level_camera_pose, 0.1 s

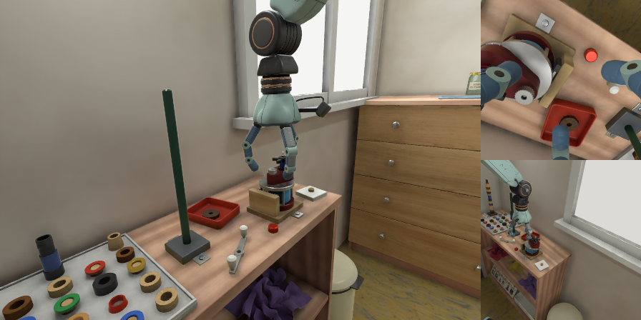R 70 159 488, 0 100 1, -70 1 -72, 79, tips 0 -46 147, 41 24 147, -41 24 147. Base. Camera 289, -1 28 96, 100 5 0
R518540372500600501430501428079t500500500i500500500m500500500 B500500500

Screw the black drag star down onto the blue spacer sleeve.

R524540378501600501430501428080t500499500i500501500m499500500
